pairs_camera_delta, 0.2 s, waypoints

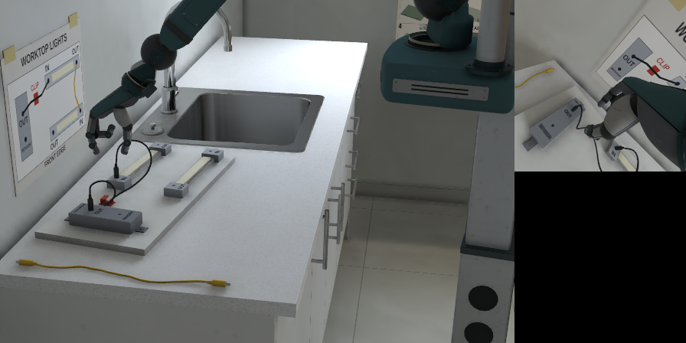R -318 -50 1804, 1 95 32, -100 -1 5, 29, tips 15 17 125, 15 77 126, 6 43 74. Base. Camera 818, 0 -93 -38

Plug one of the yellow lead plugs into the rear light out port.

position x=+3 y=+1 z=-5 rotation rx=-0.1 ry=-0.3 rz=-0.7 grip=+1 thumb thumb_x=+0 thumb_y=+0 thumb_z=-1 index index_x=+0 index_y=+0 index_z=-1 middle middle_x=+0 middle_y=+0 middle_z=+0 | base forward=+0 left=+0 turn_left=+0.0
